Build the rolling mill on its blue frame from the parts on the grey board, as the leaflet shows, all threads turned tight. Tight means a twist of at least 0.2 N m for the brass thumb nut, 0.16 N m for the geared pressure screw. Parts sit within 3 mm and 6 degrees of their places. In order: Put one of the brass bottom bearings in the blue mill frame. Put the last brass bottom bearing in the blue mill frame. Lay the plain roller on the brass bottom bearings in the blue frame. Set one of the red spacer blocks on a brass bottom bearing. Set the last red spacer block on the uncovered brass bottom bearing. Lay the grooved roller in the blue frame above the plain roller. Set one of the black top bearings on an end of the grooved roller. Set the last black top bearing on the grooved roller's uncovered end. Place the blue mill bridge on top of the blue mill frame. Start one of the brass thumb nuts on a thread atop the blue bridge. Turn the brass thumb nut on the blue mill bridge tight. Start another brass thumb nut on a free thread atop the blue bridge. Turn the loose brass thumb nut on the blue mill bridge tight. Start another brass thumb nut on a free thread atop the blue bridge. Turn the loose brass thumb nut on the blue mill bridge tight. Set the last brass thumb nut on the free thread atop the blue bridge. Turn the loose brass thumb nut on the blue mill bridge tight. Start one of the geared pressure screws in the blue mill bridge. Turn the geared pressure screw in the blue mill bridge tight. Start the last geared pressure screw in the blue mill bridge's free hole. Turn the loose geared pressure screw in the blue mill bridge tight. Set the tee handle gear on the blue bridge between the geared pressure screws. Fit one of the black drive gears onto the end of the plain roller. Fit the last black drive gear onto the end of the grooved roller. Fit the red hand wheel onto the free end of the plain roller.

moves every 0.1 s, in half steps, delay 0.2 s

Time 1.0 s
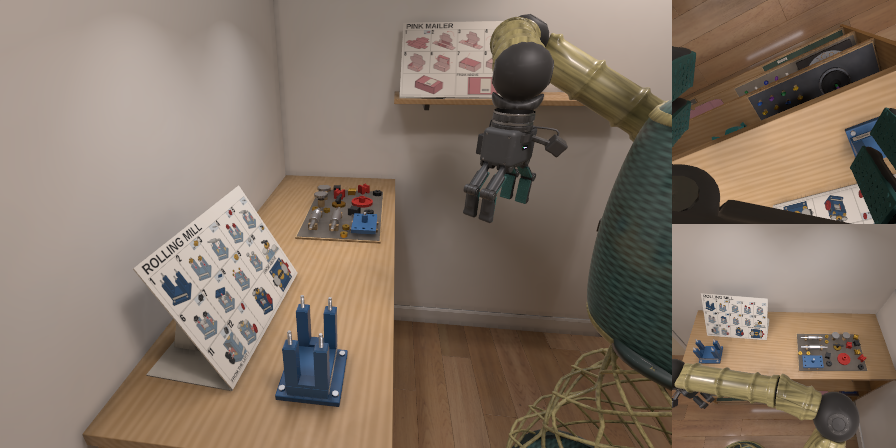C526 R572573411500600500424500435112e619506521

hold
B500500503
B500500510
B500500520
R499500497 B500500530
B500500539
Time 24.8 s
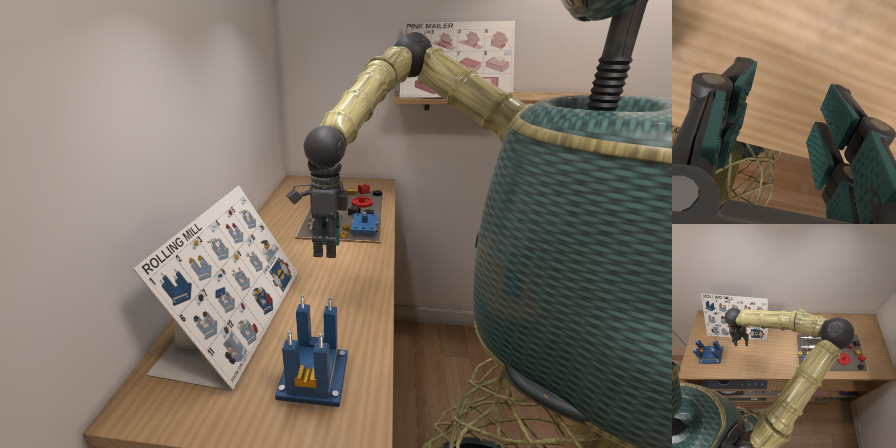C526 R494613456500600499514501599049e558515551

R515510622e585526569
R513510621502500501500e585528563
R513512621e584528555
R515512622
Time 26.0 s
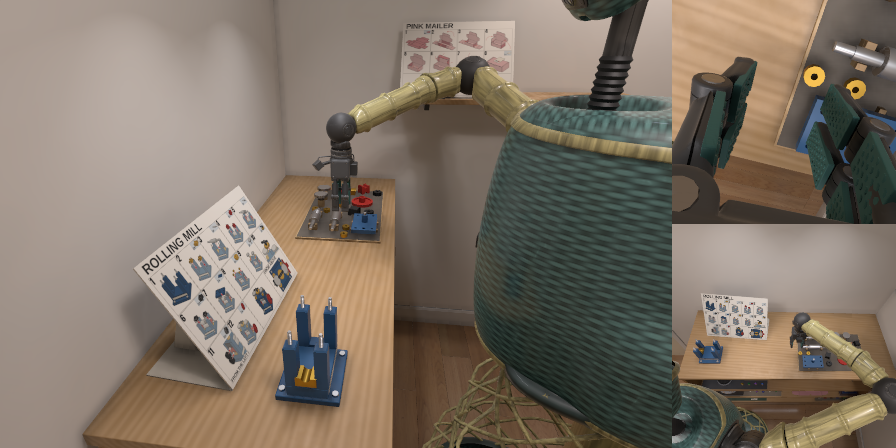C526 R504621538500600499513501599049e612533582

R513514621
R513514621502500501500
R513512621
R514512620
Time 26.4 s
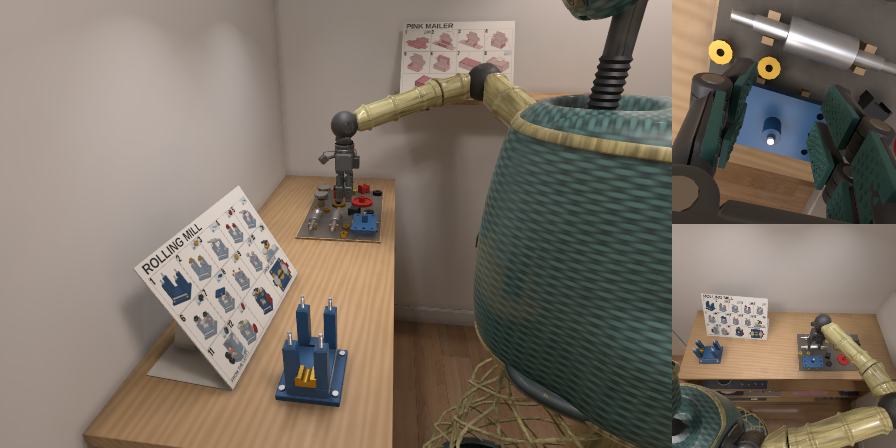C526 R507624565500600499513501599049e623539585

R512514621e522524506
R512516621
R513516621
R513514621
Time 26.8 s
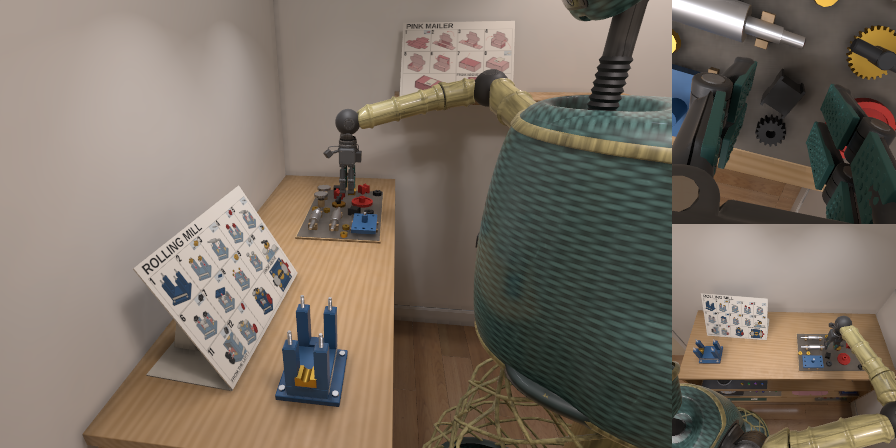C526 R511628596500600499513501599049e628544586

R512514619
R511514618
R510512615
R510514606
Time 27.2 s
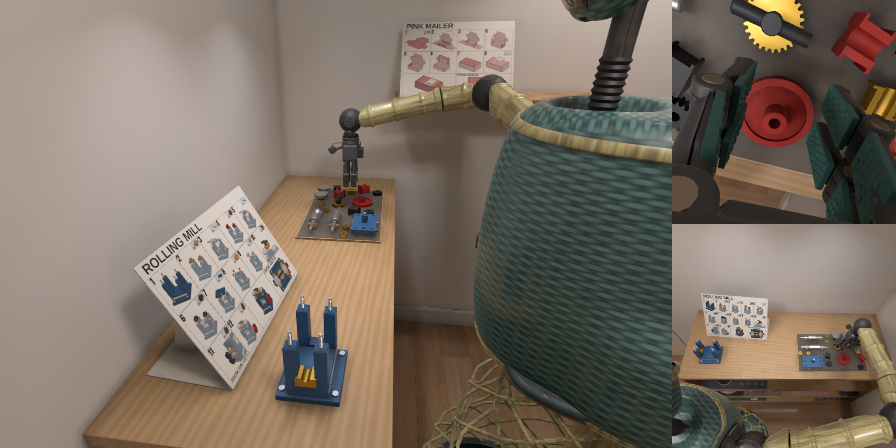C526 R514632622500600499513501599049e627547587

R506520580
R503528555
R498528528
R497526507
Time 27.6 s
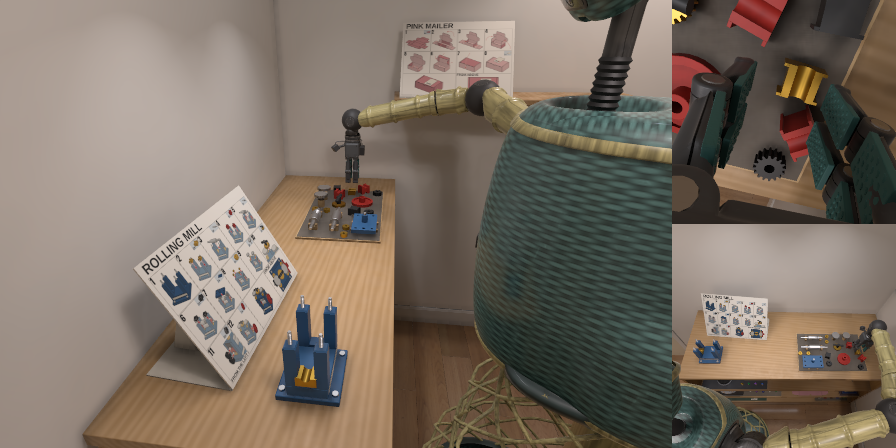C526 R516637639500600499513501599049e622551587

R496514498
hold
hold
hold
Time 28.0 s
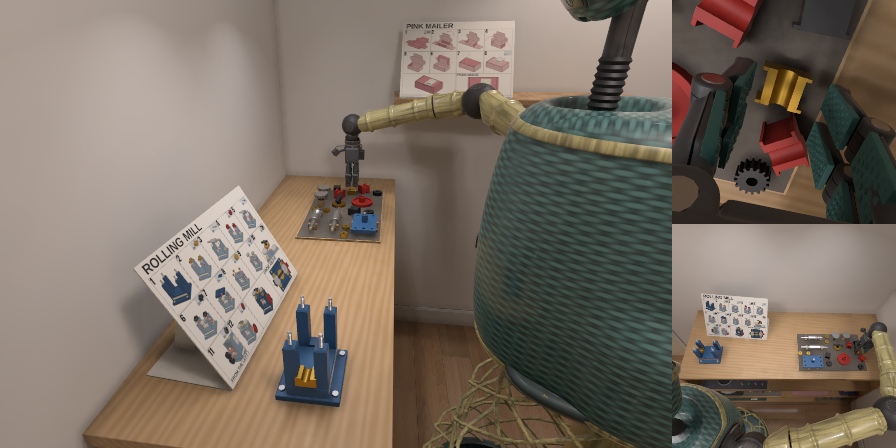C526 R516640639500600500513500599049e621553587

hold
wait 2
R502498496
hold
hold
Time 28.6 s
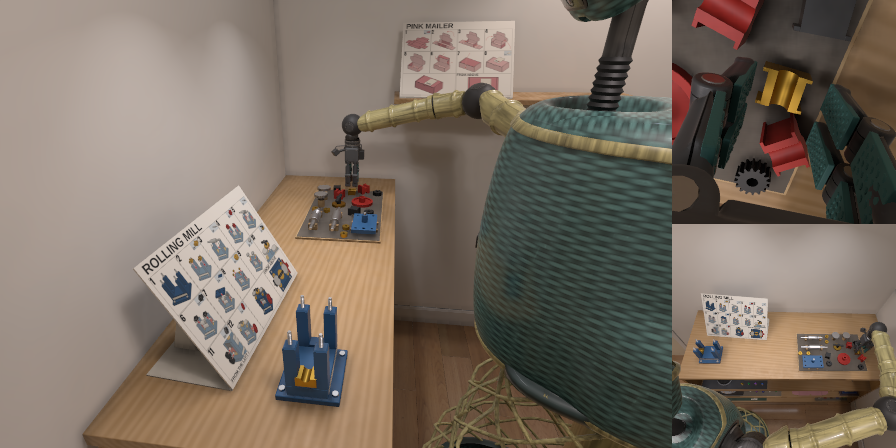C526 R516640639500600500513500599049e621552588

hold
R497508496500498500496
R497518496
R498528499
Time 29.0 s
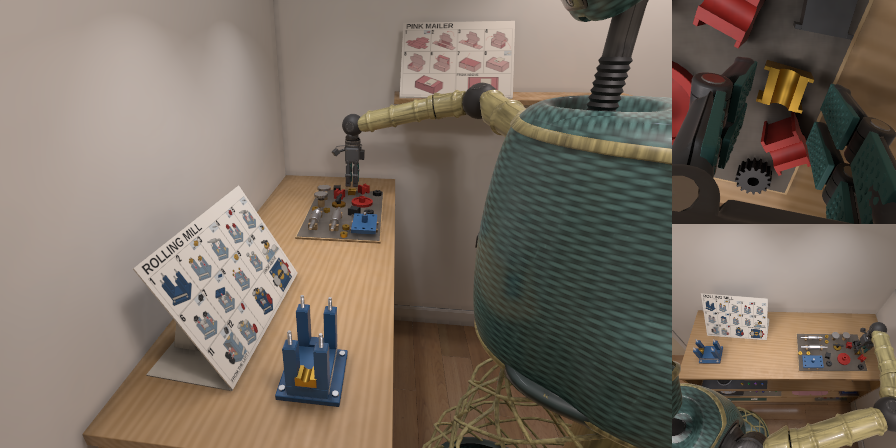C526 R516641639500600500512500599045e621553588

R500532500
R501528498
R501518498
R501508498
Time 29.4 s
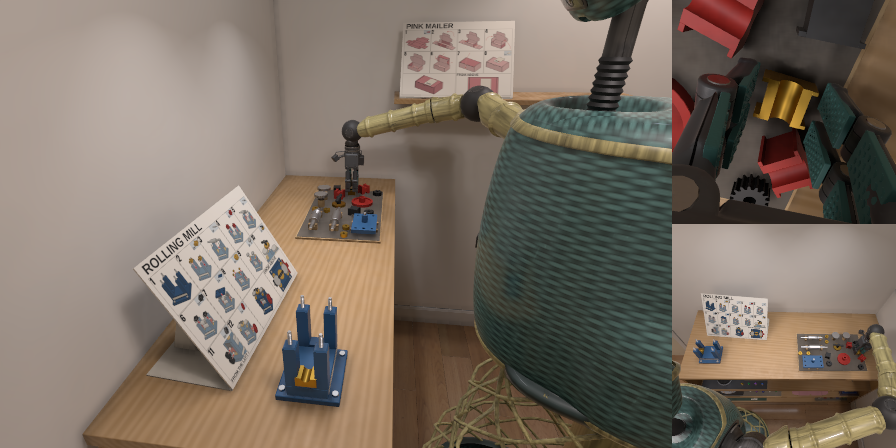C526 R516647639500600500512500599045e620555588

hold
R500498500500500500484
hold
hold
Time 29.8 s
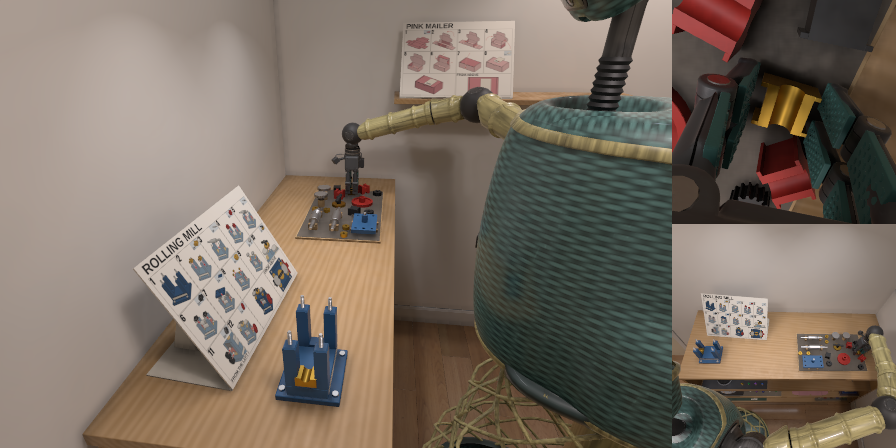C526 R516649639500600500512500599039e620556588

R499500497
hold
hold
R495496502
R488494506
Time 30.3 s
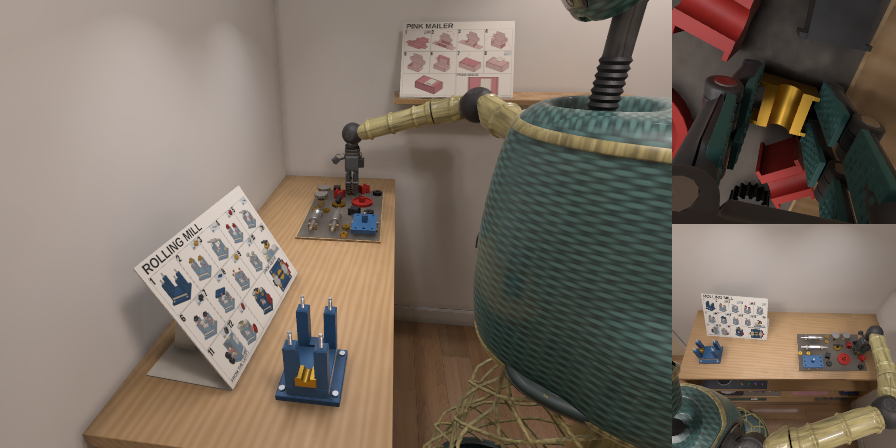C526 R516649639500600500512500599039e620556588

R488498507
R488502506500500500510
R492500503500500500506
hold
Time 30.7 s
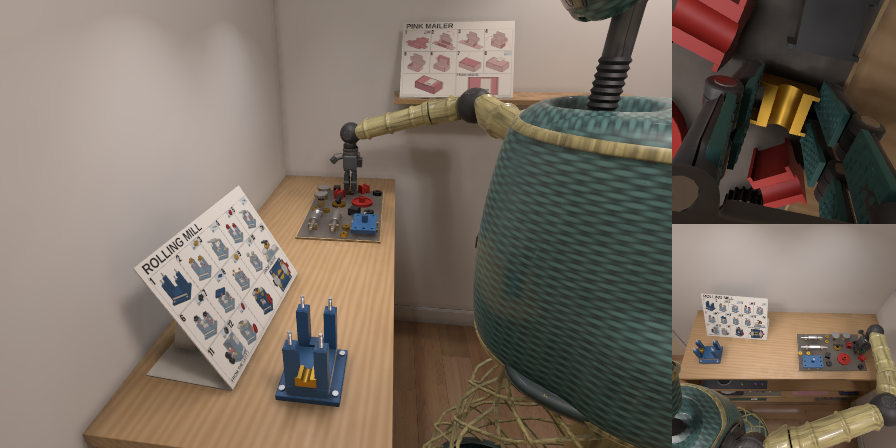C526 R513649641500600499512501599049e616556587

hold
R501496498
R501484498
R501472498
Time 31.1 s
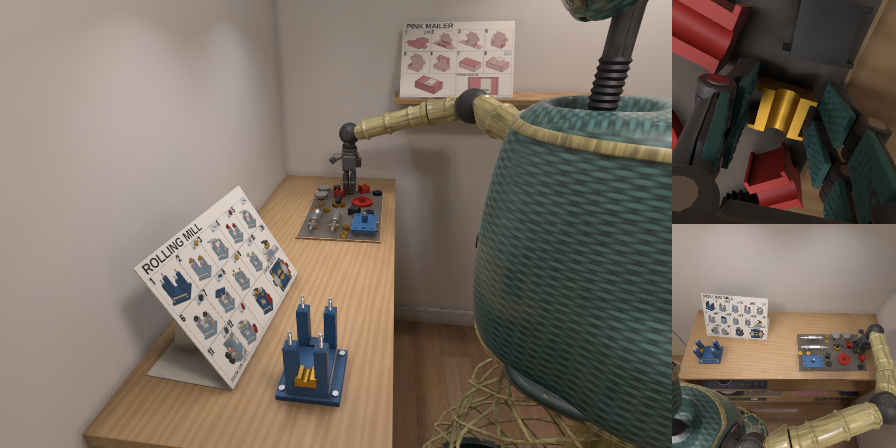C526 R513648641500600499512501599045e616556587

R499460497502502501500
R499456497500508500495
R499470497500526500500e506496501
R498488499500544500500e500496500
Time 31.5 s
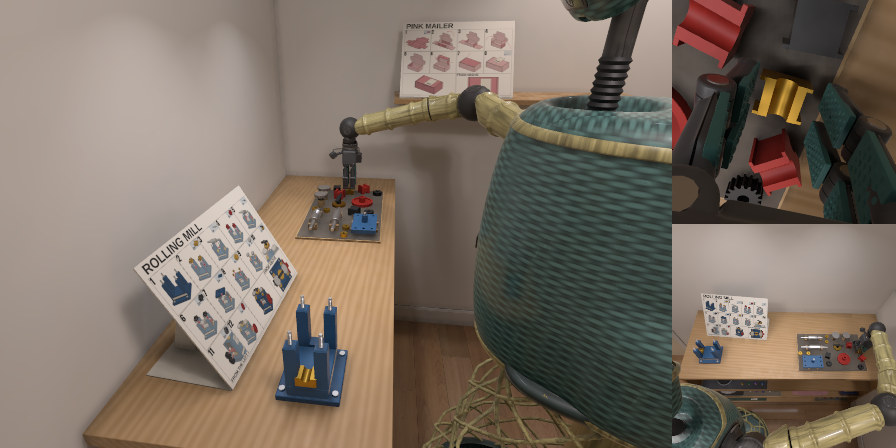C526 R513640641500600500517500599041e618553587

R500500500500564500500e498494499
R500498500500578500500
R499498497500584500500
R499498497500586500500
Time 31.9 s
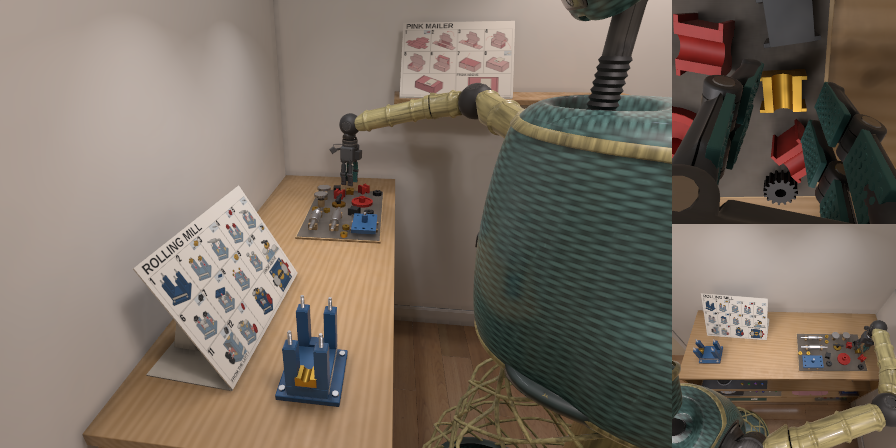C526 R513640641500600500564500577040e618552587

R501498498500588500500
R501498498500588500500
R501498498498580499500
R499498497500570500500
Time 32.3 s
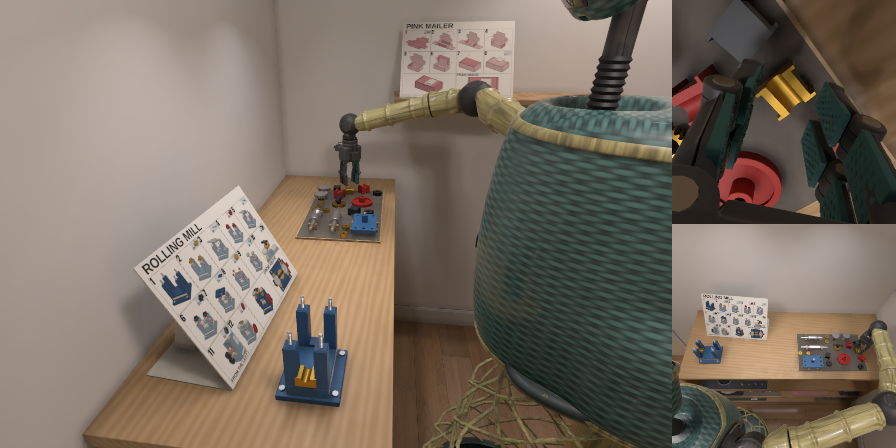C526 R513640641500600500596500530040e617550587

R498498499500550500500
R501498498500532500500
hold
R498498499500504500500
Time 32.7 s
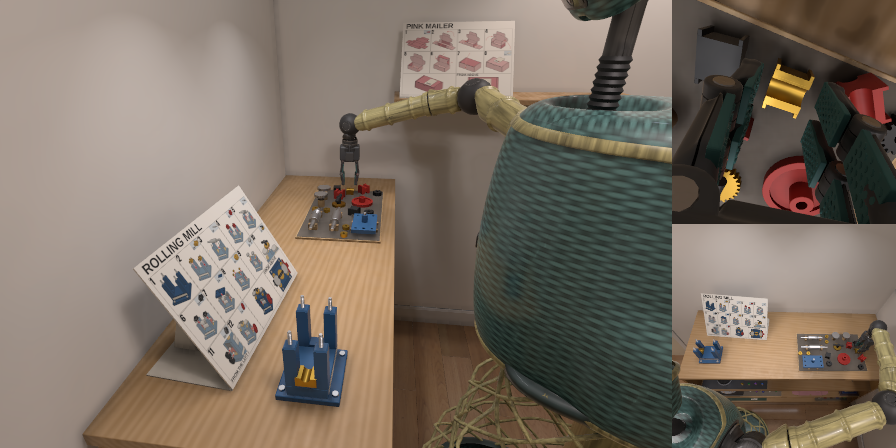C526 R514640641500600500599500488040e616549586

R498498499
hold
R501500498500500500496
R502508496
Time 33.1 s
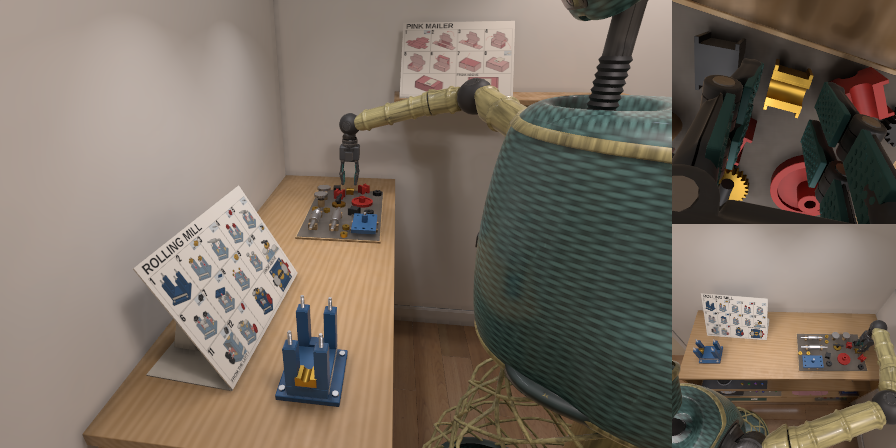C526 R513640641500600500599500488040e616549586

R504518495
R504528497501498498500
R501532498
R499528497500500500500
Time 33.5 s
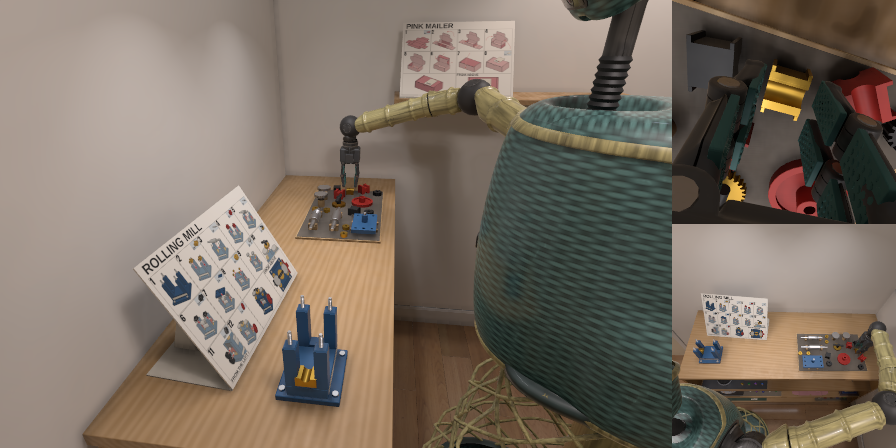C526 R514645640501600500599499488036e616550587

R501520498
R500508500
hold
R499500497
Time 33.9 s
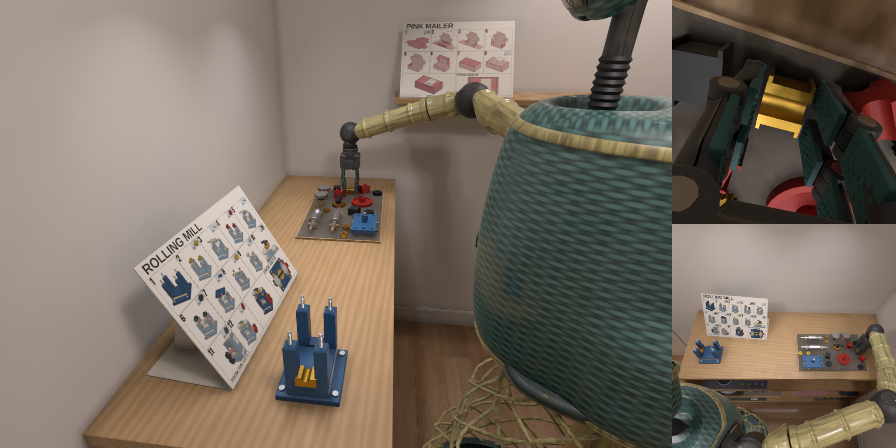C526 R514648641500600500599500488036e615552587

R499500497500500500484
R501498498
hold
hold
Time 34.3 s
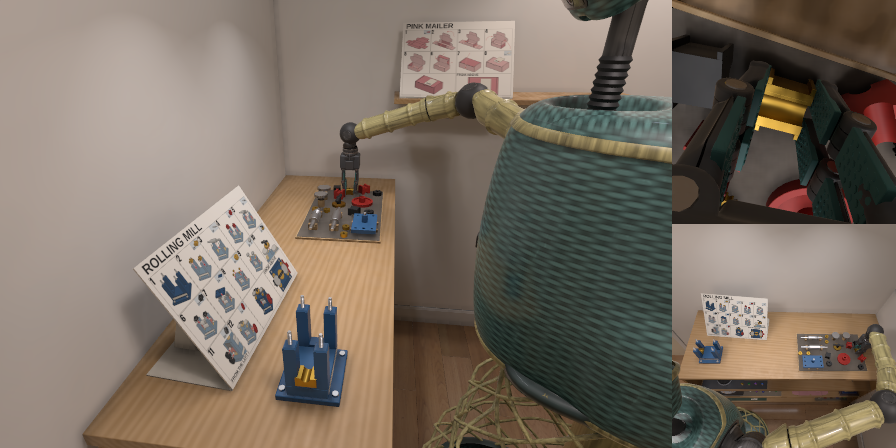C526 R514649640500600500599500488031e615552587

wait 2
R499484497
R499468497
R499442497
R498422495
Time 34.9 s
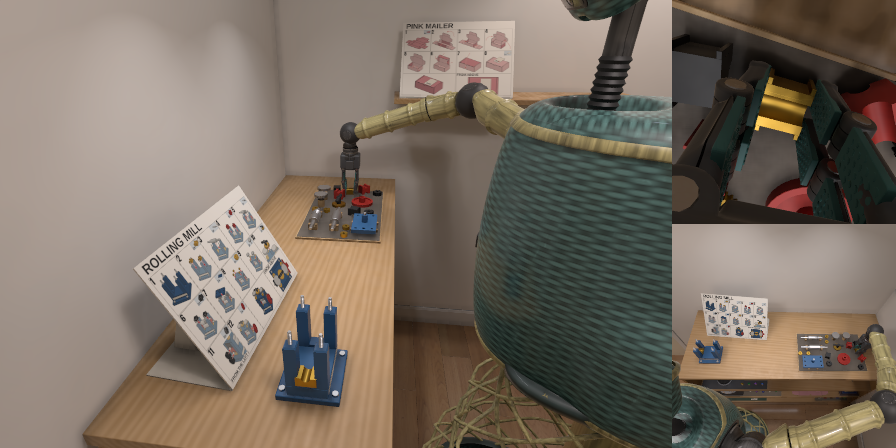C526 R514646640500600500599500488031e616551587

R499426479
R496442463500498500500
R492464437500492500500e527484499
R489480411500488500500
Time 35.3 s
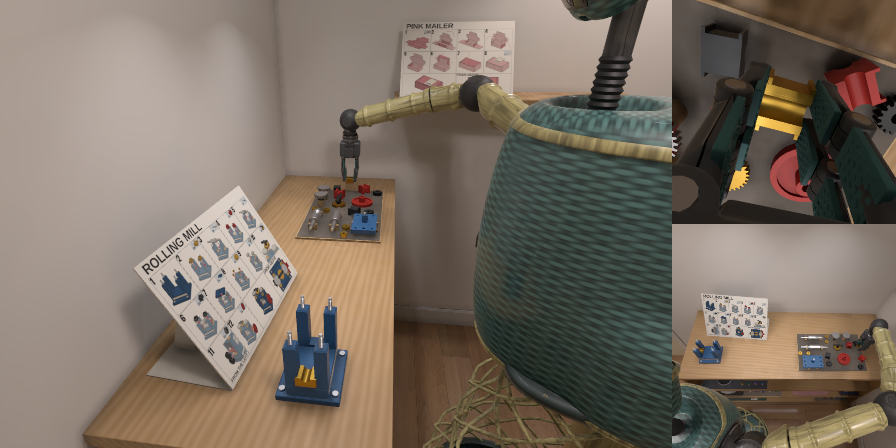C526 R514631636500600500599500489031e620544586

R488486390500482500500
R487484379498476499500
R485482373498474499500
R484484371498472499500
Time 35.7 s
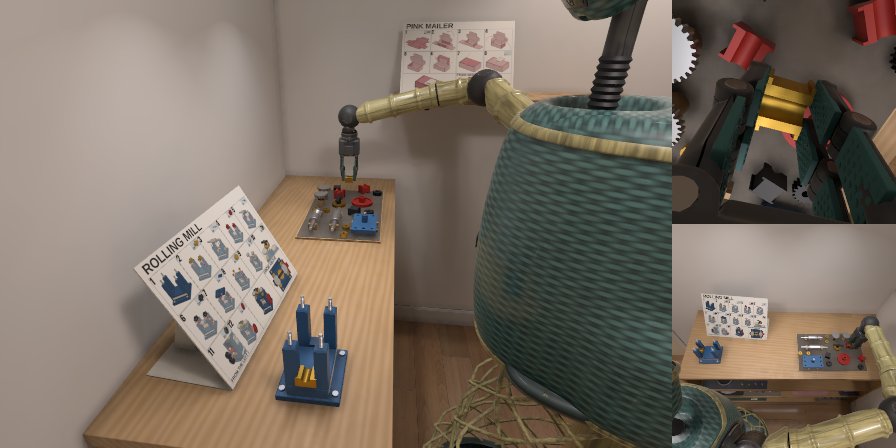C526 R512628617500600501600500499031e625540586

R484484371498474499500
R486484371498474499500
R485484373498474499500e486486496
R486484371498474499500
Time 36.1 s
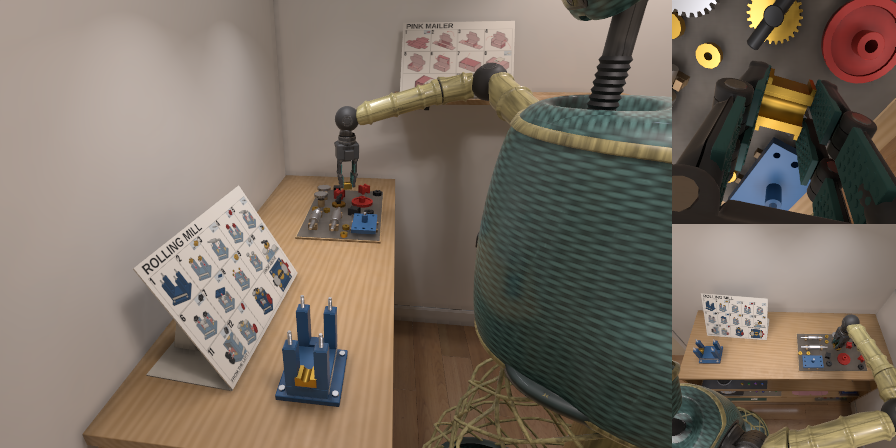C526 R509625590500600501598500519031e625535584

R485486373498474499500
R484484371497472501500
R484484371497472501500
R484484371500474500500e451484488
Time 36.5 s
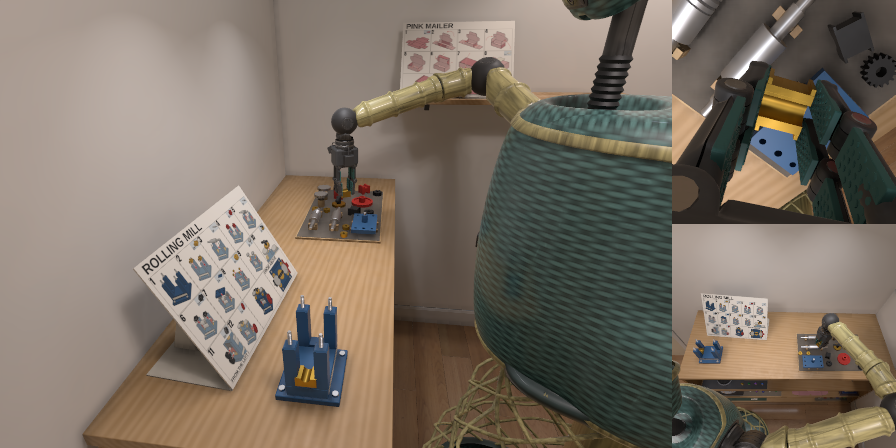C526 R506622562500600501592499538031e619531583

R485486373500474500500e445484485
R485488373498474499500
R483486372498474499500
R484486371498474499500
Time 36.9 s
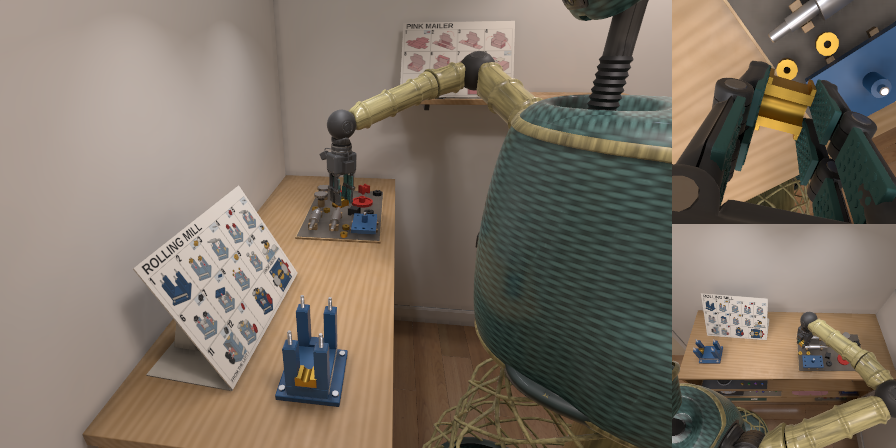C526 R503619534500600501583499556031e607526579

R484486371498474499500
R486486371497474501500e423482466
R486488371497474501500e419486462
R486488371498472499500e415482455
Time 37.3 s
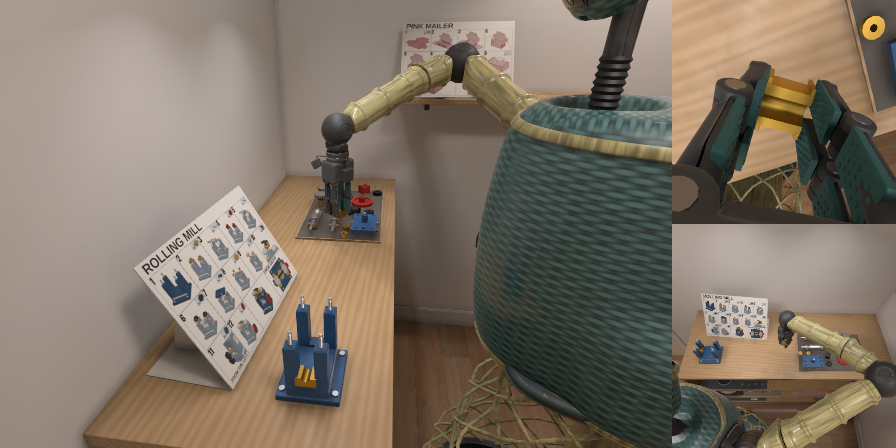C526 R499615503500600501568499573031e591520572

R484486371500472500500e412480447
R484486371500474500500e412482443
R484486371497474501500
R485488373497474501500
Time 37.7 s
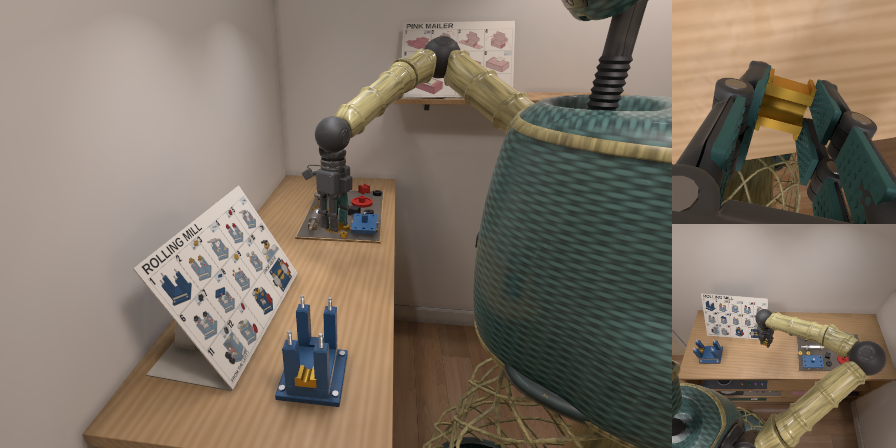C526 R497613478500600501554499584031e571516560

R485488373498474499500
R486486371498474499500
R486486371499474502500e418498421
R485488373499474502500
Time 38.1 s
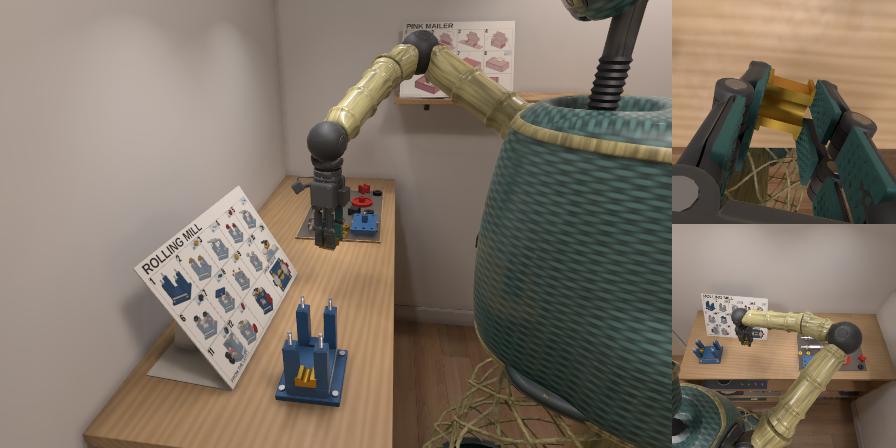C526 R494610450501600500536499593031e553512544

R486488376498476499500
R485488378498480499500
R486490394499488502500
R491496416499494502500
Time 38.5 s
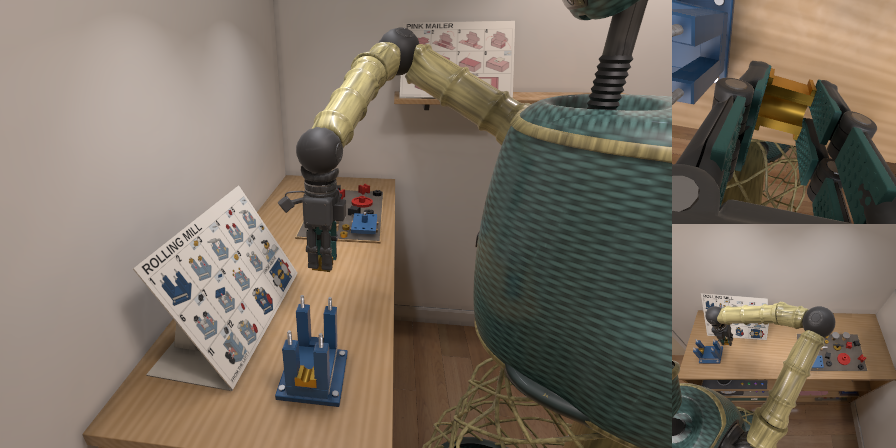C526 R490607420501600500517499599031e536512524

R493504448
R497510474
R499508493
hold
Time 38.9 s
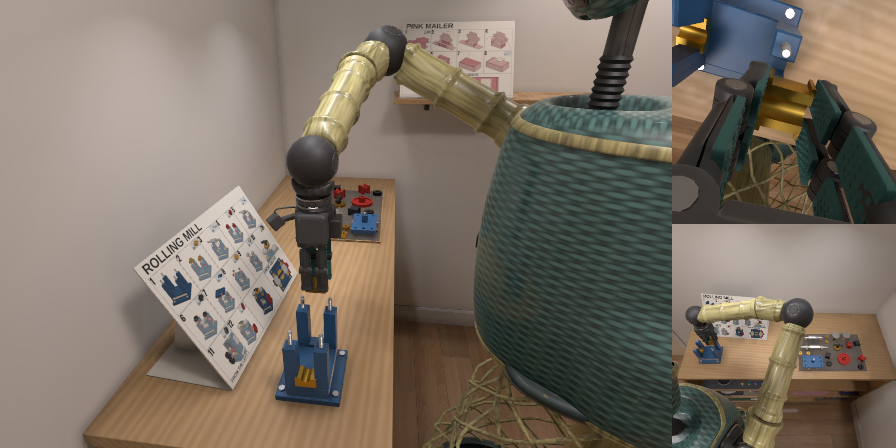C526 R489608407500600500514500599031e530512514

hold
hold
hold
hold
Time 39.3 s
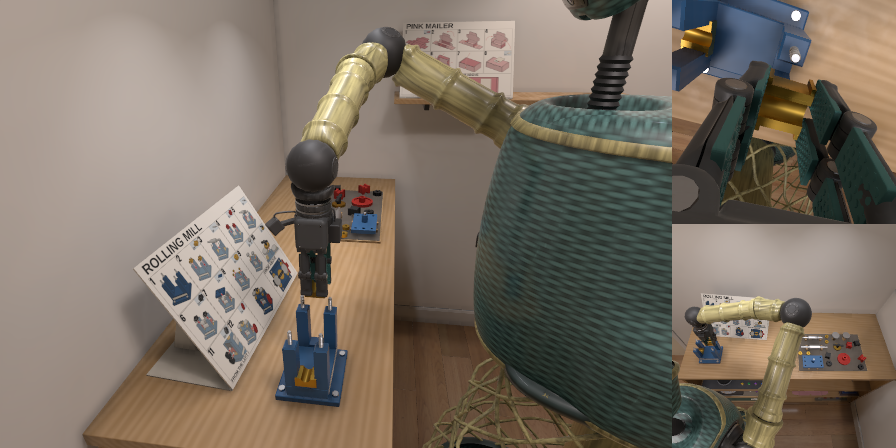C526 R489609407500600500514500599031e530512514

hold
R499500502
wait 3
R501510498
R499522497
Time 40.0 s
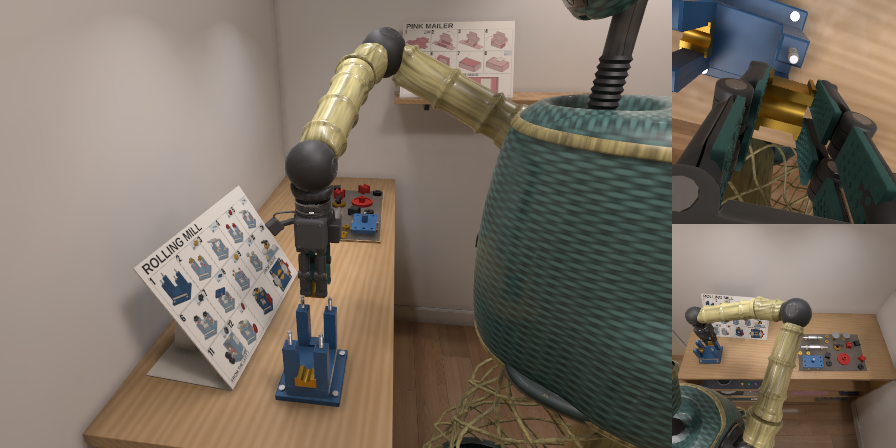C526 R489609407500600500514500599031e530512514

R498532499
R500536500
R502532501501500498500
R500522500
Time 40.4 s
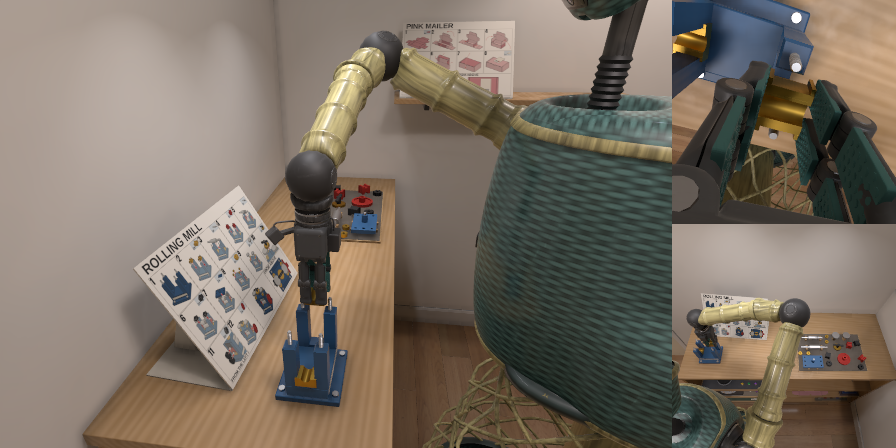C526 R489616407500600500514500599031e528515513

R498520499
R500522500
R500534500e490524502
R500548500
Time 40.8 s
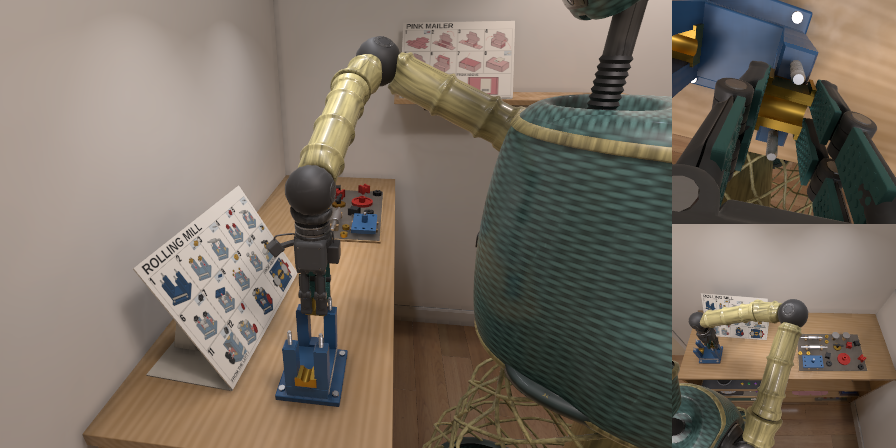C526 R489622407501600500514500599031e526517512

R500556500
R500554500
R500550500
R502542501
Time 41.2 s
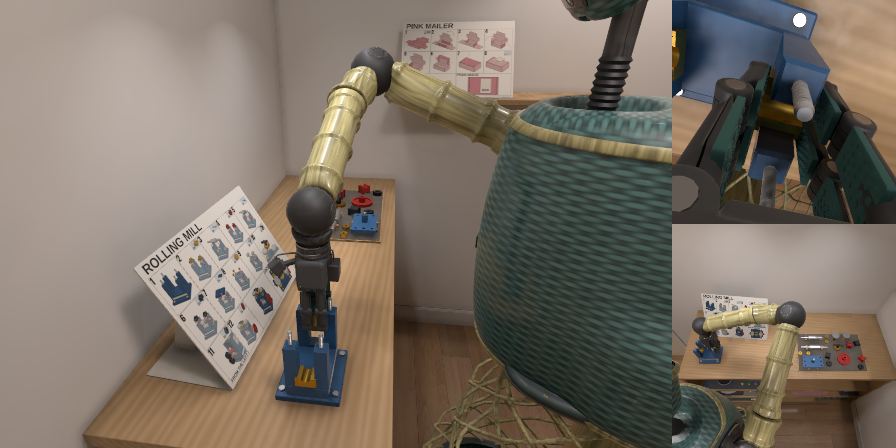C526 R489633407501600500514500599031e522524511

R500530500
R500516500
hold
R500502500
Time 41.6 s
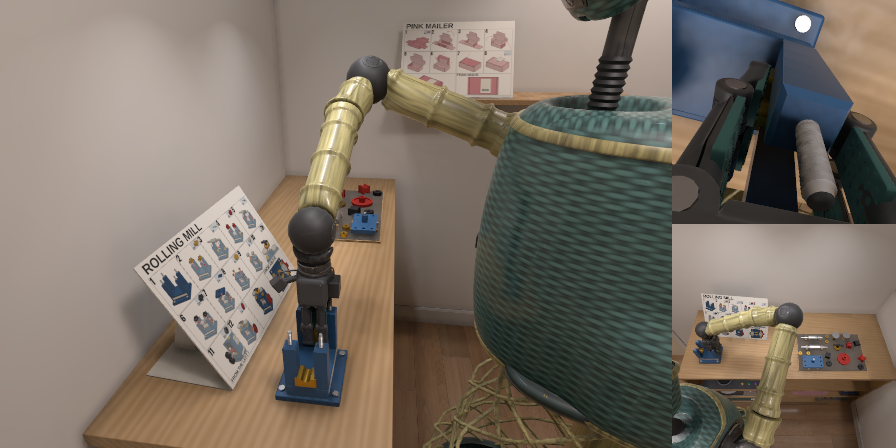C526 R489640407501600500514500599031e521528510

hold
R500502500500500500500
R500502500500500500510
hold
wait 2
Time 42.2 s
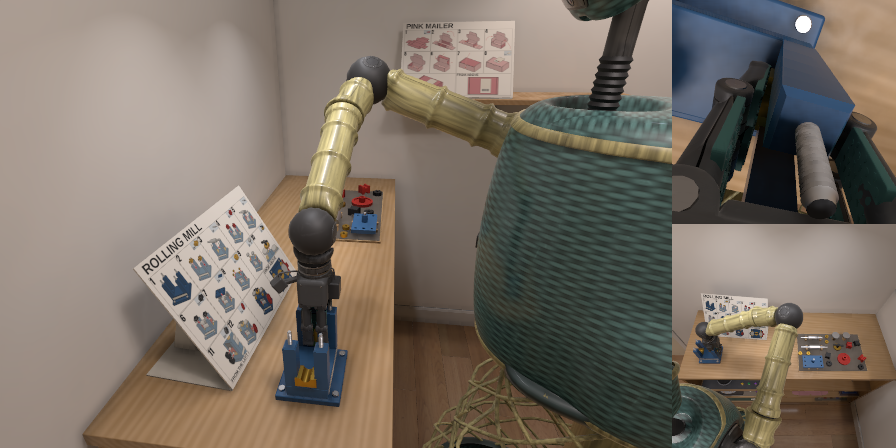C526 R489640407501600500514500599041e521528510

hold
hold
R501486498
R501470498
R502442501
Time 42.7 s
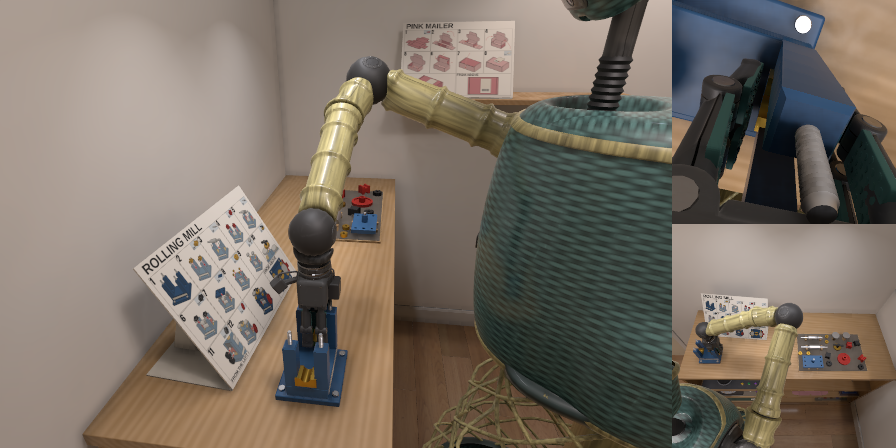C526 R489638407501600500514500599041e521527510

R500418500
R500402500
R500400500500500500509
R501414507
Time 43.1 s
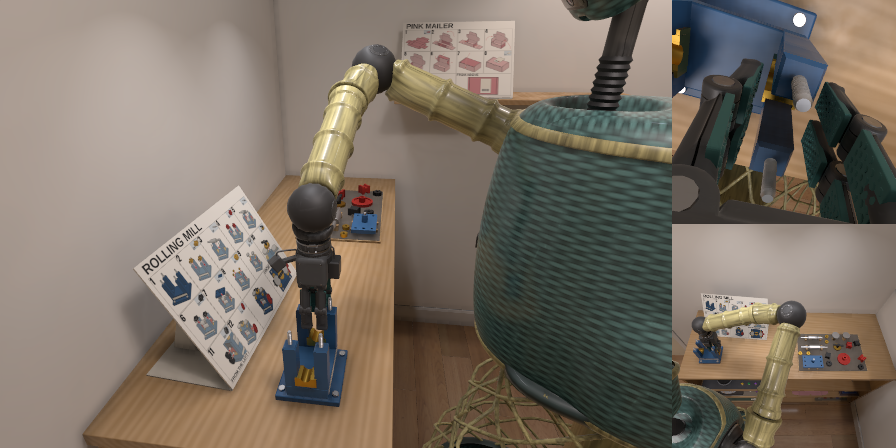C526 R489619407500600500514500599041e526518512

R500434520500496500500
R503468546501492498500
R504496571501486498500
R508514596500476500500e541528586
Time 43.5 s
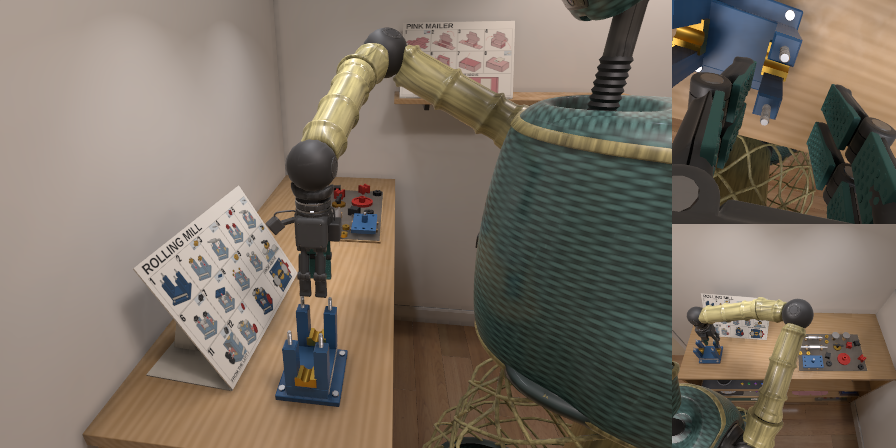C526 R489608412500600500511500599050e532512518

R508518614500468500500
R508520623500464500500
R509520626500460500500
R510520624501460498500
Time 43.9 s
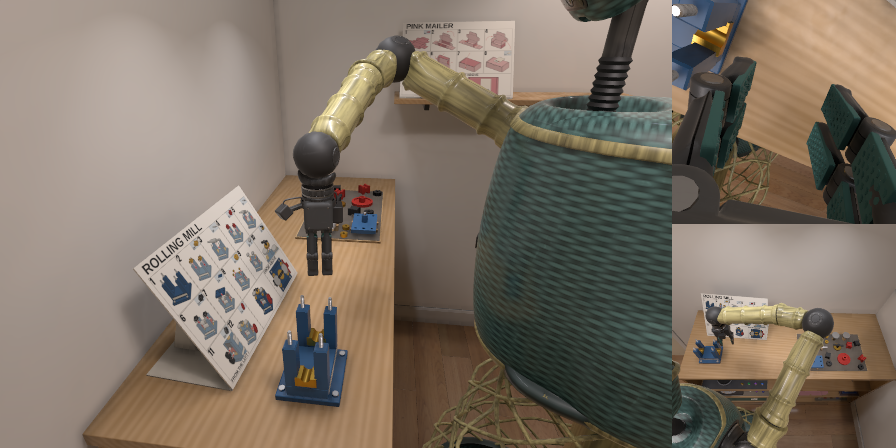C526 R490612436500600500488500599050e543519539

R507520625503462499500
R507520625502462501500e577538581
R508518623502460501500e579540575
R510520624501462498500e583536568
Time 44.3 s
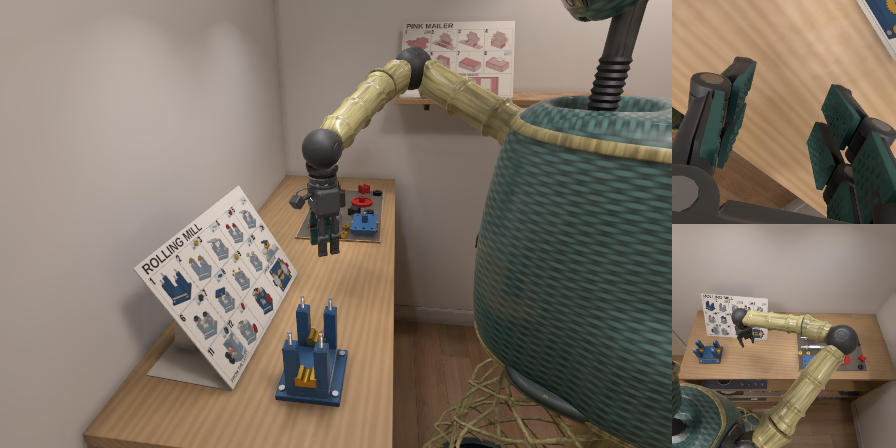C526 R492616467500600500456500590050e561527558

R507520625501462498500e584536562
R507520625502460501500
R508520623502460501500
R508518623502462501500
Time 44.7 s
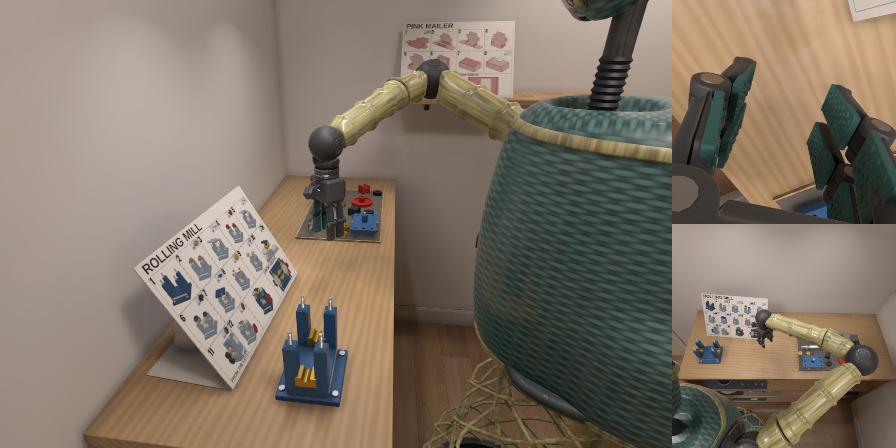C526 R494620491500600499434501575050e579535573

R507518625502462501500
R507520625502460501500e571532532
R508520623503460499500e565530526
R508520623501462498500e560528522
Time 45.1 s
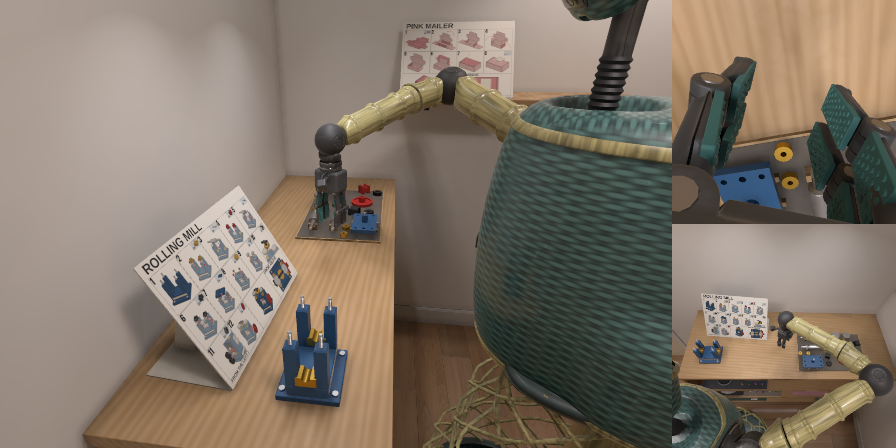C526 R496625523500600499413500549050e597541581

R508518623500462500500
R506518622502462501500
R506518618502466501500
R505518602502476501500
